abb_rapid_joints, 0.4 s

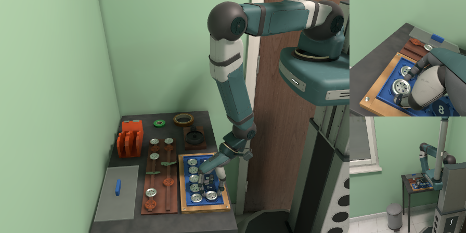R joints -24 76 123 -62 32, 414 189 852, 2 36 -93, 100 -3 1, 21, tips 14 21 124, 15 70 126, 6 44 66. Torso joints 858. Base. Camera 510 860 1550, 1 -86 -51, -100 3 -6
MoveAbsJ [-23.8,76.2,122.9,-61.6,32.3], vmax, fine, tool0;
g_MoveTo 20.8;
Set_thumb [14.0,21.0,124.4];
Set_index [14.9,70.0,126.0];
Set_middle [6.5,43.7,66.5];
Set_torso [858.3];
Set_base [0.0,0.0,0.0];

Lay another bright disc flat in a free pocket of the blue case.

MoveAbsJ [-23.9,75.0,123.8,-61.2,32.0], vmax, fine, tool0;
g_MoveTo 33.8;
Set_thumb [15.7,11.7,124.3];
Set_index [14.9,79.2,125.4];
Set_middle [6.5,43.3,71.2];
Set_base [-0.2,0.0,0.0];
